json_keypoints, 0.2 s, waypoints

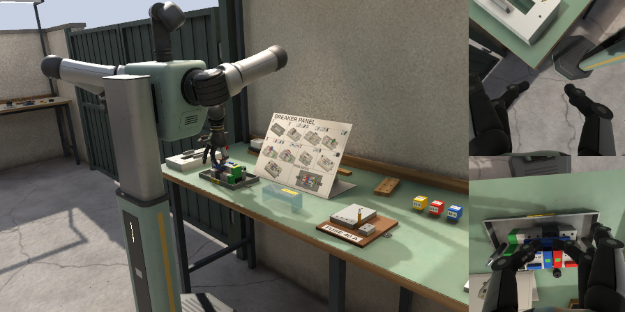R 269 -6 83, -1 3 -100, 6 100 3, 17, tips 0 -18 143, 23 77 146, 0 16 145, -23 78 145. L 126 458 133, 26 -40 -88, -86 -52 -2, 58, tips 0 39 145, 23 -103 129, 0 -37 147, -23 -103 129. Base. Camera -759 -1220 603, 65 70 -29, 72 -69 -6
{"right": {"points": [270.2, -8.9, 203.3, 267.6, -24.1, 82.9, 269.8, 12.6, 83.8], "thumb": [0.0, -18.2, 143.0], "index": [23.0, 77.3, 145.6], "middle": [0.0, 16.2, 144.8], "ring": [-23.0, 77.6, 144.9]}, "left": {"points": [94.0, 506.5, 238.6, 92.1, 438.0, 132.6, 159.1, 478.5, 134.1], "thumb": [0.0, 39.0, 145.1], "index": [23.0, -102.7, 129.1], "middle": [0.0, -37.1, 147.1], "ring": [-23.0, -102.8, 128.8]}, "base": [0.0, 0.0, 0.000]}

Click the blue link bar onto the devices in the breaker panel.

{"right": {"points": [270.1, -6.3, 193.8, 269.1, -15.9, 73.6, 270.6, 6.2, 73.9], "thumb": [0.0, 11.0, 127.8], "index": [23.0, 77.2, 145.6], "middle": [0.0, -29.5, 112.8], "ring": [-23.0, 77.7, 144.9]}, "left": {"points": [94.3, 506.2, 238.8, 91.9, 437.7, 132.8, 159.4, 478.0, 134.3], "thumb": [0.0, 38.9, 145.2], "index": [23.0, -101.9, 129.1], "middle": [0.0, -36.9, 147.2], "ring": [-23.0, -102.6, 129.5]}, "base": [-0.1, 0.3, 0.000]}
